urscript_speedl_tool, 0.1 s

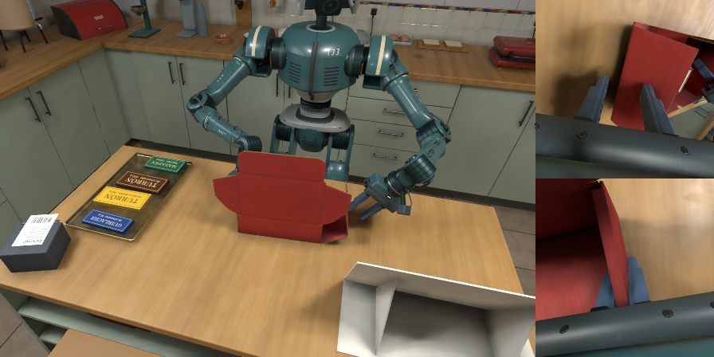R -72 754 766, -9 91 -42, -98 -2 17, 9. L 261 693 712, -59 80 10, -79 -60 14, 40. Base. Camera 778, 0 63 78, 100 0 0

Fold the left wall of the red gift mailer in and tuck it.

speedl(in_tool([0.000, 0.000, 0.000, 0.00, 0.00, 0.00]), a=5) # right
rq_move(254) # right
speedl(in_tool([-0.006, 0.117, 0.048, -0.11, -0.03, -0.03]), a=5) # left
rq_move(130) # left
set_base([0.000, 0.000, 0.00])
